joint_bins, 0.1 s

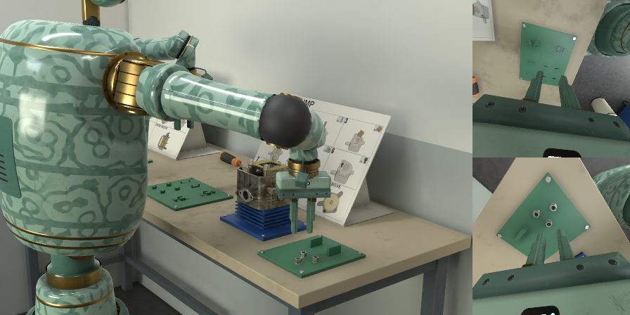R joints 84 75 -97 120 -130 89 -39, 384 -353 76, 0 0 -100, -86 51 0, 22. L joints 93 41 -80 123 133 -122 33, 394 149 212, 0 1 -100, -100 0 0, 30. Torso joints 318. Base. Camera -551 -1404 606, 57 78 -26, 81 -58 1

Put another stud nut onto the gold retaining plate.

127 128 127 127 128 127 124 52 128 128 128 128 128 128 128 70 128 128 128 128
